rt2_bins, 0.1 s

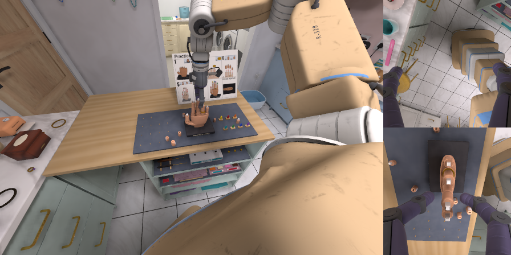R 416 -379 188, 0 0 -100, -87 50 0, 36, tips 0 -27 146, 0 26 146. L 305 299 336, 0 0 -100, 0 -100 0, 126, tips 0 75 146, 0 -74 147. Base. Head -40 48. Camera 80 -51 536, 51 -43 -74, -65 -76 0

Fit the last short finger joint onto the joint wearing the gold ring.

0 126 125 132 128 128 126 182 128 128 128 128 128 128 128 128 128 128 128 128 0 128 128 128 128 128 128 128 128 128 128 128
